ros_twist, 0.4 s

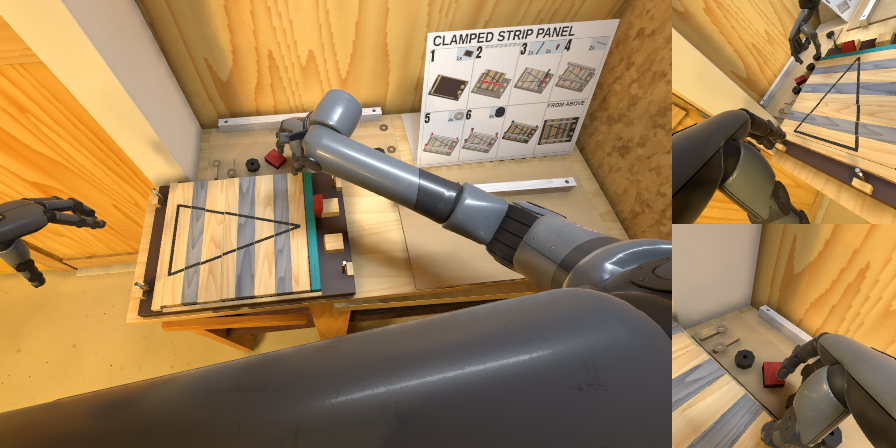R 589 -6 91, -11 29 -95, 98 20 -5, 32, tips 16 13 124, 27 80 125, 6 44 75, -13 40 67. L 400 378 192, 1 0 -100, -78 62 -1, 96, tips 17 13 122, 29 -106 123, 6 -107 125, -18 -107 121. Base. Head -12 63. Camera 111 -13 678, 44 -9 -89, -21 -98 0

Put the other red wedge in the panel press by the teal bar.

right_twist: {linear: {x: 0.132, y: 0.070, z: -0.047}, angular: {x: -0.55, y: -0.32, z: 0.62}}
right_gripper: {position: 0.032}
right_thumb: {thumb_x: 0.000, thumb_y: 0.000, thumb_z: 0.000}
right_index: {index_x: 0.000, index_y: 0.000, index_z: 0.000}
right_middle: {middle_x: 0.000, middle_y: 0.000, middle_z: 0.000}
right_ring: {ring_x: 0.000, ring_y: 0.000, ring_z: 0.000}
left_twist: {linear: {x: 0.000, y: 0.000, z: 0.000}, angular: {x: 0.00, y: 0.00, z: 0.00}}
left_gripper: {position: 0.096}
left_thumb: {thumb_x: 0.000, thumb_y: 0.000, thumb_z: 0.000}
left_index: {index_x: 0.000, index_y: 0.000, index_z: 0.000}
left_middle: {middle_x: 0.000, middle_y: 0.000, middle_z: 0.000}
left_ring: {ring_x: 0.000, ring_y: 0.000, ring_z: 0.000}
cmd_vel: {linear: {x: 0.000, y: 0.000}, angular: {z: 0.000}}
head: {pan: 0.00, tilt: 0.00}
